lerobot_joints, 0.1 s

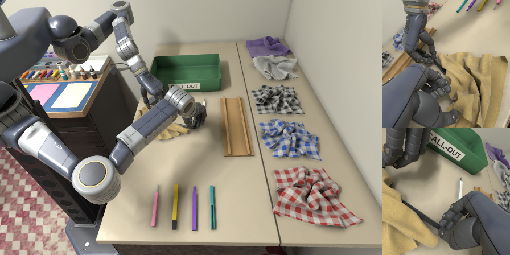R joints 23 78 -80 75 92 -62 -28, 533 17 18, 0 0 -100, 26 97 0, 0, tips 15 42 123, 20 55 125, 4 56 125, -13 51 122, -28 53 109. L joints 58 96 -94 129 70 -52 49, 380 93 48, -7 -10 -99, -85 53 0, 33, tips 15 -23 124, 21 -71 125, 4 -71 125, -12 -70 122, -28 -73 109. Torso joints 561. Base. Camera 602 -637 641, -7 71 -70, 100 4 -7
{"right_j1.pos": 22.6, "right_j2.pos": 77.8, "right_j3.pos": -80.3, "right_j4.pos": 75.0, "right_j5.pos": 92.0, "right_j6.pos": -62.3, "right_j7.pos": -27.6, "right_grip.pos": 0, "right_thumb_x.pos": 15.1, "right_thumb_y.pos": 41.9, "right_thumb_z.pos": 122.9, "right_index_x.pos": 20.4, "right_index_y.pos": 55.1, "right_index_z.pos": 124.7, "right_middle_x.pos": 4.4, "right_middle_y.pos": 55.8, "right_middle_z.pos": 124.8, "right_ring_x.pos": -12.6, "right_ring_y.pos": 51.3, "right_ring_z.pos": 121.5, "right_little_x.pos": -27.6, "right_little_y.pos": 52.9, "right_little_z.pos": 109.1, "left_j1.pos": 58.0, "left_j2.pos": 95.6, "left_j3.pos": -93.7, "left_j4.pos": 128.6, "left_j5.pos": 69.9, "left_j6.pos": -51.9, "left_j7.pos": 49.4, "left_grip.pos": 34, "left_thumb_x.pos": 15.2, "left_thumb_y.pos": -22.8, "left_thumb_z.pos": 124.4, "left_index_x.pos": 20.8, "left_index_y.pos": -70.6, "left_index_z.pos": 125.4, "left_middle_x.pos": 4.1, "left_middle_y.pos": -70.8, "left_middle_z.pos": 125.0, "left_ring_x.pos": -12.3, "left_ring_y.pos": -70.5, "left_ring_z.pos": 121.5, "left_little_x.pos": -27.6, "left_little_y.pos": -72.5, "left_little_z.pos": 108.9, "t1.pos": 561.0, "forward.pos": 0.0, "left.pos": 0.0, "turn_left.pos": 0.0}

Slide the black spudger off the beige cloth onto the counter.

{"right_j1.pos": 22.5, "right_j2.pos": 77.3, "right_j3.pos": -80.7, "right_j4.pos": 74.7, "right_j5.pos": 91.8, "right_j6.pos": -62.2, "right_j7.pos": -27.9, "right_grip.pos": 0, "right_thumb_x.pos": 15.3, "right_thumb_y.pos": 44.3, "right_thumb_z.pos": 122.8, "right_index_x.pos": 21.1, "right_index_y.pos": 54.1, "right_index_z.pos": 123.8, "right_middle_x.pos": 4.4, "right_middle_y.pos": 53.9, "right_middle_z.pos": 124.1, "right_ring_x.pos": -12.6, "right_ring_y.pos": 51.6, "right_ring_z.pos": 121.6, "right_little_x.pos": -27.5, "right_little_y.pos": 52.8, "right_little_z.pos": 109.1, "left_j1.pos": 60.3, "left_j2.pos": 97.2, "left_j3.pos": -93.0, "left_j4.pos": 129.4, "left_j5.pos": 71.0, "left_j6.pos": -51.7, "left_j7.pos": 48.3, "left_grip.pos": 34, "left_thumb_x.pos": 15.1, "left_thumb_y.pos": -23.4, "left_thumb_z.pos": 124.4, "left_index_x.pos": 21.4, "left_index_y.pos": -71.1, "left_index_z.pos": 125.7, "left_middle_x.pos": 4.1, "left_middle_y.pos": -70.6, "left_middle_z.pos": 125.0, "left_ring_x.pos": -12.3, "left_ring_y.pos": -70.6, "left_ring_z.pos": 121.5, "left_little_x.pos": -27.5, "left_little_y.pos": -72.6, "left_little_z.pos": 108.8, "t1.pos": 561.0, "forward.pos": 0.0, "left.pos": 0.0, "turn_left.pos": 0.0}
